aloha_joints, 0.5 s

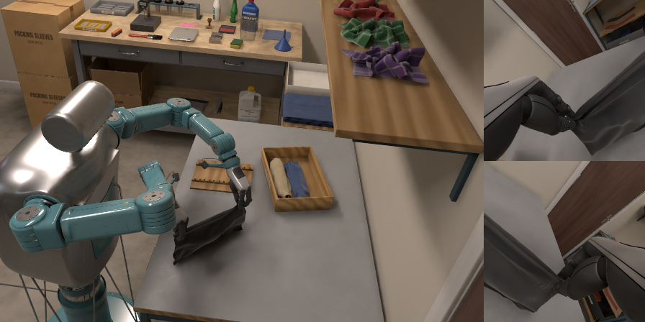R joints 109 -9 -104 110 78 -115 158, 385 4 934, 11 -10 -99, 73 -67 15, 0, tips 13 34 125, 17 49 125, 5 49 125. L joints 82 57 -75 107 76 -47 8, 554 189 933, 11 -11 -99, -73 67 -16, 0, tips 14 -38 125, 22 -50 126, 4 -50 126. Torso joints 256. Base. Camera 642 -938 1960, -7 80 -59, 99 13 6
[1.424, 1.002, -1.309, 1.866, 1.318, -0.814, 0.132, 0.00, 0.014, -0.038, 0.125, 0.022, -0.050, 0.126, 0.004, -0.050, 0.126, 1.907, -0.155, -1.823, 1.919, 1.354, -2.005, 2.764, 0.00, 0.013, 0.034, 0.125, 0.017, 0.049, 0.125, 0.005, 0.049, 0.125, 0.256, 0.000, 0.000, 0.000]

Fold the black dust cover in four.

[1.440, 0.788, -1.353, 1.644, 1.287, -0.859, 0.112, 0.00, 0.017, -0.061, 0.117, 0.020, -0.037, 0.119, 0.004, -0.043, 0.122, 1.855, 0.013, -1.884, 1.935, 1.234, -1.891, 2.654, 0.00, 0.017, 0.057, 0.117, 0.020, 0.035, 0.119, 0.005, 0.044, 0.122, 0.256, 0.000, 0.000, 0.000]
